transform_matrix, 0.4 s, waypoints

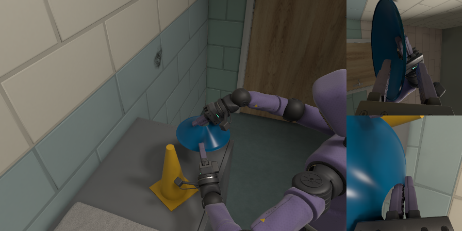R 460 217 249, 44 72 -54, 28 46 84, 2. L 386 257 211, 77 -43 46, -34 33 88, 37. Camera -77 691 867, 64 -45 -63, -61 -79 -5
right matrix: -0.855 0.282 0.436 0.460 0.519 0.456 0.723 0.217 0.005 0.844 -0.536 0.249; gripper: 0.002
left matrix: 0.531 -0.343 0.774 0.386 0.840 0.328 -0.431 0.257 -0.106 0.880 0.463 0.211; gripper: 0.037

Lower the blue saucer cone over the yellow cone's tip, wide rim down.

right matrix: -0.854 0.282 0.436 0.460 0.519 0.456 0.723 0.217 0.005 0.844 -0.536 0.249; gripper: 0.000
left matrix: 0.532 -0.345 0.773 0.386 0.841 0.327 -0.432 0.257 -0.104 0.880 0.464 0.211; gripper: 0.000
